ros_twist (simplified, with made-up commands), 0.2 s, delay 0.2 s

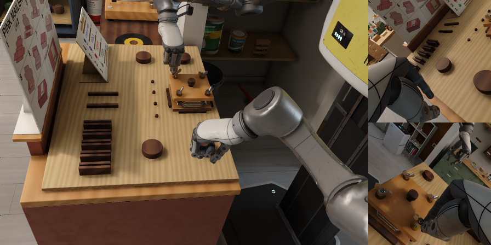R 452 -346 105, 5 9 -99, 1 100 9, 0, tips 17 44 134, 18 59 136, 7 48 67, -11 47 60. L 473 54 127, 0 0 -100, -83 55 0, 6, tips 16 -34 135, 17 -67 136, 7 -47 80, -11 -44 71. Base. Camera 741 522 735, -28 -67 -69, -95 28 11

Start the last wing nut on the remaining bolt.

right_twist: {linear: {x: 0.002, y: 0.000, z: -0.016}, angular: {x: 0.00, y: 0.00, z: 0.00}}
right_gripper: {position: 0.000}
right_thumb: {thumb_x: 0.000, thumb_y: 0.000, thumb_z: 0.000}
right_index: {index_x: 0.000, index_y: 0.000, index_z: 0.000}
right_middle: {middle_x: 0.000, middle_y: 0.000, middle_z: 0.000}
right_ring: {ring_x: 0.000, ring_y: 0.000, ring_z: 0.000}
left_twist: {linear: {x: 0.000, y: 0.000, z: 0.000}, angular: {x: 0.00, y: 0.00, z: 0.00}}
left_gripper: {position: 0.007}
left_thumb: {thumb_x: 0.000, thumb_y: 0.000, thumb_z: 0.000}
left_index: {index_x: 0.000, index_y: 0.000, index_z: 0.000}
left_middle: {middle_x: 0.000, middle_y: 0.000, middle_z: 0.000}
left_ring: {ring_x: 0.000, ring_y: 0.000, ring_z: 0.000}
cmd_vel: {linear: {x: 0.000, y: 0.000}, angular: {z: 0.00}}
